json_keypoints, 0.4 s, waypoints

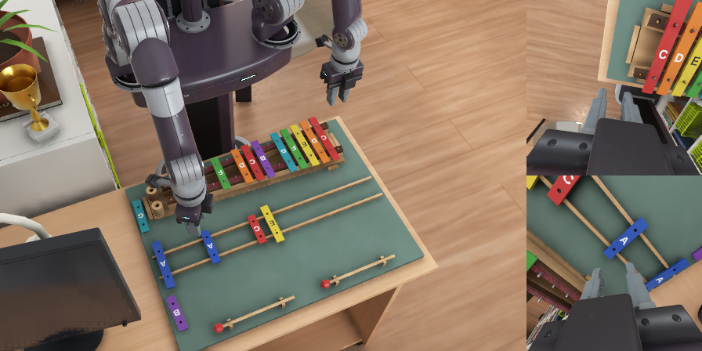R 446 -183 88, 0 1 -100, 84 -54 -1, 36. L 253 281 116, 0 -1 -100, 0 -100 1, 25. Base. Camera 1063 -299 1189, -51 23 -83, 40 92 1
{"right": {"points": [445.7, -185.0, 207.8, 422.6, -168.3, 88.0, 469.4, -198.5, 87.7]}, "left": {"points": [253.3, 281.4, 236.3, 252.8, 258.4, 116.5, 252.7, 303.2, 116.2]}, "base": [0.0, 0.0, 0.000]}

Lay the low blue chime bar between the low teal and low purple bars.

{"right": {"points": [477.3, -273.8, 197.9, 470.9, -246.5, 77.9, 484.2, -300.6, 77.8]}, "left": {"points": [252.8, 280.9, 236.8, 252.4, 258.8, 116.7, 252.6, 303.6, 116.9]}, "base": [0.8, 0.5, 0.000]}
